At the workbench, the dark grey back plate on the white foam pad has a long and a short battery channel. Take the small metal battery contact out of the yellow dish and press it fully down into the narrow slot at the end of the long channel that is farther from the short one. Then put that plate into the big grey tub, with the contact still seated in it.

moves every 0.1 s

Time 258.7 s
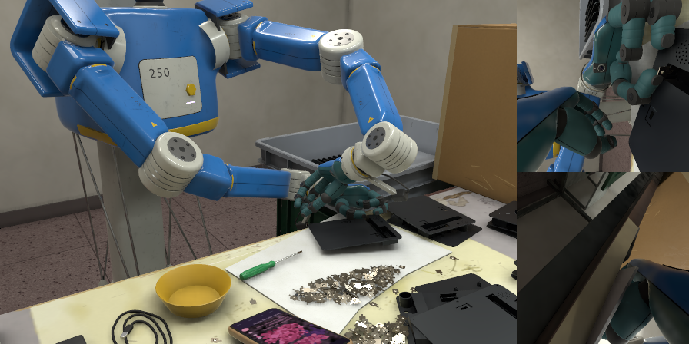C519 R552593456518497402598488518006t518532607i518562608m506543574e454567457 L520592463436577494515505401010t515466624i521440625m504441625e543522513

hold
hold
hold
hold
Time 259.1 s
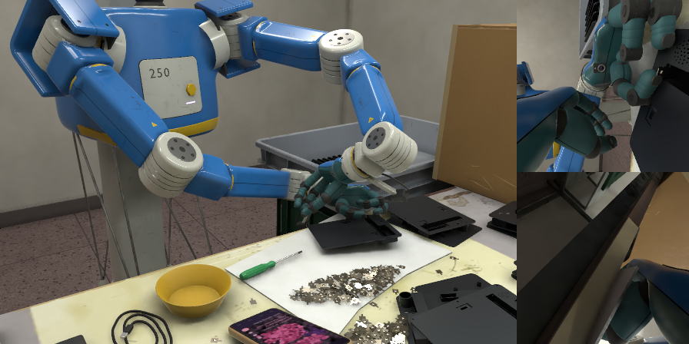C519 R552593456518497402598488518006t518531606i518562608m506543574e454567457 L520592463436577494515505401010t515466624i521440625m504441625e543522513

hold
Rt500501500
hold
hold
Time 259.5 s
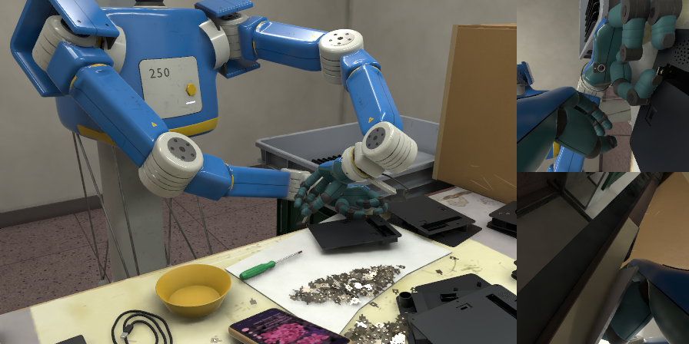C519 R552593456518497402598488518006t518532606i518562608m506543574e454567457 L520592463436577494515505401010t515466624i521440625m504441625e543522513

hold
L505494496498501502500t500511500i500489500m500488500
L510490491496502503500t500523500i500479500m500479500
L511489488496505501500t500533500i500469500m500467500
